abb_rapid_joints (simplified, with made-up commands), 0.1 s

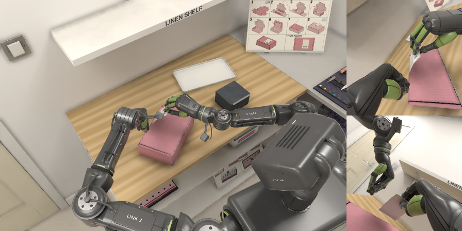R joints 67 25 -82 96 -27 -29 95, 594 89 959, 64 54 -55, 41 37 83, 0, tips 15 42 123, 20 52 125, 4 52 125, -12 49 121, -27 50 109. L joints 90 50 -86 92 81 -58 22, 573 199 927, -4 -7 -100, -91 41 1, 0, tips 14 -42 124, 22 -51 126, 4 -50 125, -12 -51 122, -28 -53 109. Torso joints 342. Base. Camera -135 352 1846, 60 -23 -77, -42 -90 -6
T_ROB_R: MoveAbsJ [67.2,24.7,-81.8,95.6,-27.5,-28.6,94.9], v10, fine, tool0;
T_ROB_R: g_MoveTo 0.0;
T_ROB_R: Set_thumb [15.0,41.7,123.1];
T_ROB_R: Set_index [20.4,52.3,125.0];
T_ROB_R: Set_middle [3.7,52.3,124.9];
T_ROB_R: Set_ring [-11.9,48.8,120.5];
T_ROB_R: Set_little [-27.4,49.8,109.1];
T_ROB_L: MoveAbsJ [90.1,49.9,-85.9,92.3,81.4,-58.3,21.9], v10, fine, tool0;
T_ROB_L: g_MoveTo 0.0;
T_ROB_L: Set_thumb [14.5,-41.7,123.7];
T_ROB_L: Set_index [21.6,-51.1,125.9];
T_ROB_L: Set_middle [3.7,-50.0,124.7];
T_ROB_L: Set_ring [-12.2,-51.0,121.9];
T_ROB_L: Set_little [-27.5,-53.0,109.4];
Set_torso [341.6];
Set_base [0.0,0.0,0.0];

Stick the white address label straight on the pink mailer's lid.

T_ROB_R: MoveAbsJ [67.1,24.9,-81.7,95.6,-27.5,-28.4,95.0], v10, fine, tool0;
T_ROB_R: Set_thumb [15.2,52.8,119.0];
T_ROB_R: Set_index [20.1,43.9,121.7];
T_ROB_R: Set_middle [4.3,48.4,123.0];
T_ROB_R: Set_little [-27.4,50.2,109.1];
T_ROB_L: MoveAbsJ [90.0,49.9,-85.9,92.3,81.3,-58.2,22.0], v20, fine, tool0;
T_ROB_L: g_MoveTo 0.1;
T_ROB_L: Set_thumb [15.4,-44.5,122.9];
T_ROB_L: Set_index [20.9,-48.3,124.8];
T_ROB_L: Set_middle [4.0,-49.1,124.6];
T_ROB_L: Set_ring [-12.2,-51.4,121.1];
T_ROB_L: Set_little [-27.6,-53.6,109.4];
Set_base [0.1,-0.1,0.0];
